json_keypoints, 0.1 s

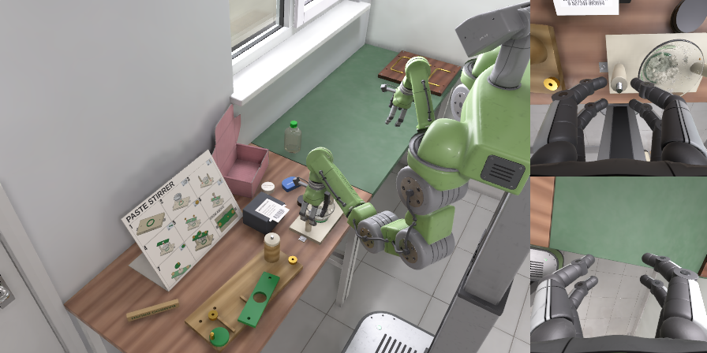R 386 -501 269, 24 -24 -94, 27 -91 30, 66, tips 19 -41 147, 18 41 147, -18 41 147, -18 -41 146. L 445 2 103, 0 0 -100, -5 -100 0, 32, tips 18 24 147, 18 -24 147, -18 -24 147, -18 24 147. Base. Camera -28 1017 1275, 41 -62 -67, -83 -56 0
{"right": {"points": [356.2, -472.1, 382.1, 373.8, -461.3, 256.2, 397.2, -540.2, 282.3], "thumb": [18.5, -41.1, 146.5], "index": [18.4, 41.2, 146.9], "middle": [-18.4, 41.3, 146.6], "ring": [-18.4, -41.2, 146.5]}, "left": {"points": [445.0, 1.3, 223.2, 443.9, -24.6, 103.1, 446.6, 27.7, 103.3], "thumb": [18.1, 24.1, 146.7], "index": [18.4, -24.3, 146.7], "middle": [-18.4, -24.1, 146.5], "ring": [-18.4, 24.5, 146.8]}, "base": [0.0, 0.0, 0.000]}

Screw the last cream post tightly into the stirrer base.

{"right": {"points": [356.6, -472.1, 381.8, 374.2, -461.6, 256.0, 397.5, -540.2, 282.2], "thumb": [18.5, -41.2, 146.5], "index": [18.4, 41.4, 146.8], "middle": [-18.4, 41.6, 146.7], "ring": [-18.4, -41.5, 146.5]}, "left": {"points": [447.1, -7.8, 222.3, 459.9, -30.7, 102.3, 434.9, 15.4, 102.3], "index": [18.4, -23.9, 146.3], "middle": [-18.4, -24.4, 146.6], "ring": [-18.4, 24.0, 146.4]}}
